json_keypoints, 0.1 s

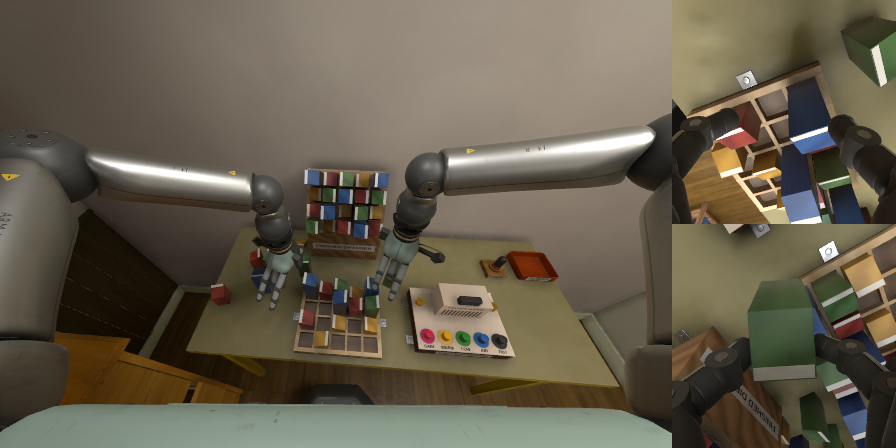R 454 -159 223, 0 -1 -100, -88 48 0, 34, tips 0 -27 144, 23 86 142, 0 24 146, -23 80 144. L 458 137 167, -1 -1 -100, 86 -51 0, 61, tips 0 40 144, 23 -103 128, 0 -38 146, -23 -102 129. Base. Camera 134 0 767, 66 0 -75, 1 -100 0
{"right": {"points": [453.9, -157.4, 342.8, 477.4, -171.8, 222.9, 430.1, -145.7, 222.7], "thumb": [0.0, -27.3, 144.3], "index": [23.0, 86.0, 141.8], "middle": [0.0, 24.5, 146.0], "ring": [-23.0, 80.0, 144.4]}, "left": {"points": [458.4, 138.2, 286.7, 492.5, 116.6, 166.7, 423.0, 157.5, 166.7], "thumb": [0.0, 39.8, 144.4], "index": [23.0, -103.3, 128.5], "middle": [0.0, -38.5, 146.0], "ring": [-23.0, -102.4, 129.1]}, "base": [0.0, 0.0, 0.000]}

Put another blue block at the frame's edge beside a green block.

{"right": {"points": [428.2, -127.3, 355.2, 445.4, -137.0, 235.3, 409.0, -122.4, 235.2], "thumb": [0.0, -5.2, 136.7], "index": [23.0, 85.8, 141.9], "middle": [0.0, -8.9, 131.4], "ring": [-23.0, 79.7, 144.6]}, "left": {"points": [487.9, 153.3, 285.2, 519.5, 126.2, 165.5, 456.7, 177.9, 164.9], "thumb": [0.0, 40.5, 144.4], "index": [23.0, -102.1, 129.0], "middle": [0.0, -38.1, 146.0], "ring": [-23.0, -101.8, 129.6]}, "base": [-0.1, 0.0, 0.000]}
